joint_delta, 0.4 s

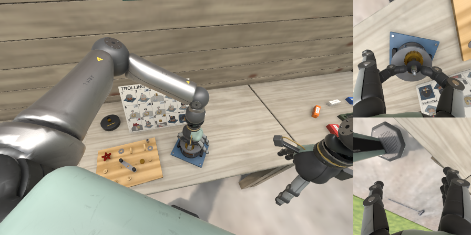R joints -40 128 53 144 -69 21 -169, 350 -236 1182, 0 1 -100, 97 -26 -1, 126, tips 0 -75 145, 23 74 147, 0 74 147, -23 74 147. L joints 95 19 -117 103 -64 -2 85, 469 74 978, 0 0 -100, -4 100 0, 26, tips 0 26 130, 23 -87 141, 0 -18 130, -23 -83 143. Torso joints 888. Base. Head 20 51. Camera 127 25 1608, 59 22 -78, 34 -94 0

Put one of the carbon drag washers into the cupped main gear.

L488497495490507491494485t500495498i500496498m500505498r500500500 B500500500 E499500
